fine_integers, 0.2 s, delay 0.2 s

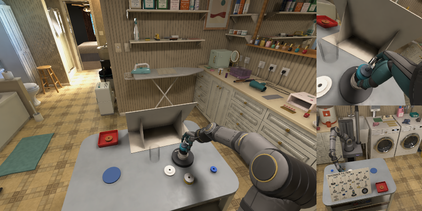R 525 -118 965, 1 34 -94, 100 -3 0, 38, tips 13 4 104, 12 74 106, 5 36 62. Base. Camera 28 138 1537, 84 -19 -51, -22 -98 0
52464,-11771,96532,-20654,-19991,-3635,3843,1267,433,10417,1237,7439,10572,520,3632,6205,0,0,0

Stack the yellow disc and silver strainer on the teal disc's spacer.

52346,-11921,101523,-20654,-19990,-3633,3938,1267,333,10417,1237,7539,10472,521,3635,6233,8,-24,2
